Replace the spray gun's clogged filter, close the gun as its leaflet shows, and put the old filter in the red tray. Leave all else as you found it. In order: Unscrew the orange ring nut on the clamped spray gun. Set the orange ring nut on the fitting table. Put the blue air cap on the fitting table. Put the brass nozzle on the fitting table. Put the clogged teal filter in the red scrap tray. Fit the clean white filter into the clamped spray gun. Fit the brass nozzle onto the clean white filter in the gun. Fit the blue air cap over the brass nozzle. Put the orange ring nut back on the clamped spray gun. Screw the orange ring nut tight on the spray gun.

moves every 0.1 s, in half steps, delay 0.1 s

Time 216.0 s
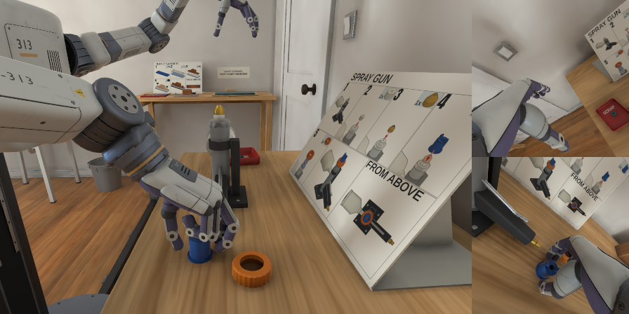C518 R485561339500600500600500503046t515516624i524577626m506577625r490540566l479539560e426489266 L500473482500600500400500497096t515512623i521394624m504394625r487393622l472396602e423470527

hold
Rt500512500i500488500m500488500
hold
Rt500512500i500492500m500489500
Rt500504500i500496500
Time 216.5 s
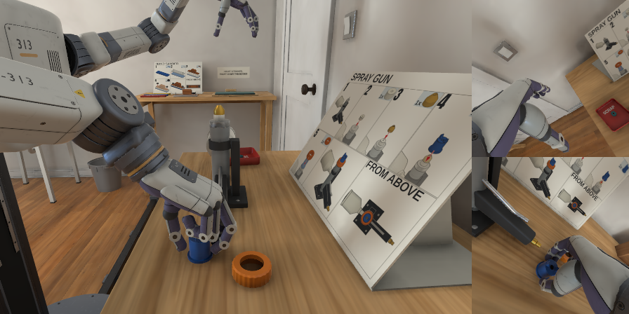C518 R485561339500600500600500503030t515524625i524569626m506569626r490540566l479539560e426489266 L500473482500600500400500497096t515512623i521394624m504394625r487393622l472396602e423470527

Rt501505499i500496499m500497499
Rt501512496i499492498m500494497r500500497l500500498
Rt502518494i499490497m500492496
Rr500500497l501500497
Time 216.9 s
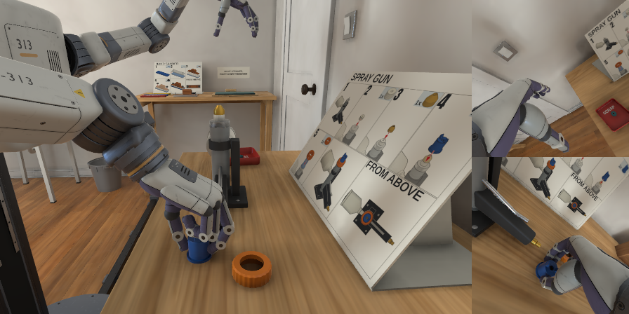C518 R485561339500600500600500503026t515525625i524566626m506567626r490540565l479539559e426489266 L500473482500600500400500497096t515512623i521394624m504394625r487393622l472396602e423470527

R500498500t501516496m500492498r500500497l501501497
R500492500t501513497i498492498m500493498r500500497
R500480500r500500497l500500498e498484500
R500466500r500500497l500500498e496482500
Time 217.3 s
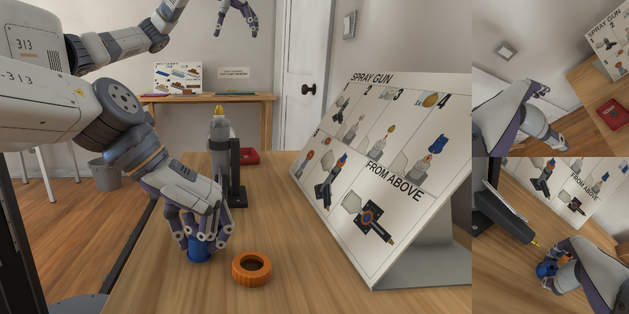C518 R485561339500600500600500503025t515526624i524565625m507567625r490540561l479540556e426489266 L500473482500600500400500497096t515512623i521394624m504394625r487393622l472396602e423470527

R500446504i499493498l500500498
R501430510
R504418522r500501498l500501498
R507412538500498500500
